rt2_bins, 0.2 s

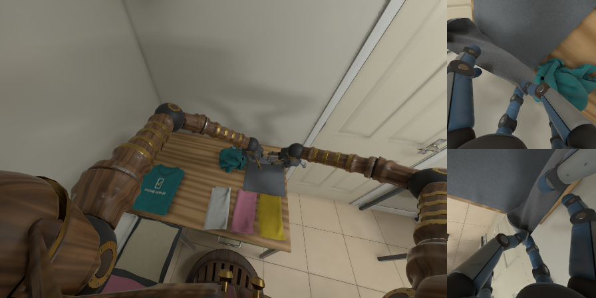R 785 -293 959, 48 -13 -87, 83 -24 50, 0, tips 0 -3 178, 115 0 177, 7 13 184, -116 0 177. L 786 -72 958, 48 -14 -87, -83 24 -50, 0, tips 0 12 182, 116 0 177, 0 -6 182, -116 0 177. Base. Head 11 49. Camera 116 12 1773, 64 12 -76, 18 -98 0

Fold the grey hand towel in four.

0 114 128 118 127 126 129 255 128 128 128 128 128 128 128 128 128 128 128 128 114 129 119 128 126 128 255 128 128 128 128 128 128 128 128 128 128 128 128 128 128 128 128 128
